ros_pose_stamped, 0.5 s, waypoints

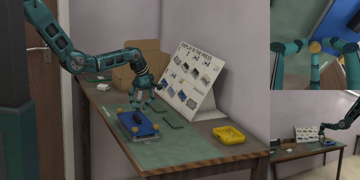R 429 -336 61, -8 11 -99, -59 80 14, 33, tips 0 -25 152, 22 13 153, -22 13 153. Base. Camera -1162 -755 731, 91 25 -34, 27 -96 2
pose: {position: {x: 0.4288, y: -0.3357, z: 0.0614}, orientation: {x: 0.311, y: -0.948, z: -0.067, w: 0.022}}
gripper: {position: 0.0335}
thumb: {thumb_x: 0.0000, thumb_y: -0.0249, thumb_z: 0.1524}
index: {index_x: 0.0217, index_y: 0.0125, index_z: 0.1526}
middle: {middle_x: -0.0218, middle_y: 0.0126, middle_z: 0.1526}
base: {forward: 0.0000, left: 0.0000, turn_left: 0.000}

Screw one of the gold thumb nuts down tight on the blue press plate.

pose: {position: {x: 0.4279, y: -0.3357, z: 0.0610}, orientation: {x: 0.129, y: -0.989, z: -0.070, w: 0.009}}
gripper: {position: 0.0081}
thumb: {thumb_x: 0.0000, thumb_y: -0.0138, thumb_z: 0.1495}
index: {index_x: 0.0096, index_y: 0.0057, index_z: 0.1488}
middle: {middle_x: -0.0097, middle_y: 0.0058, middle_z: 0.1488}
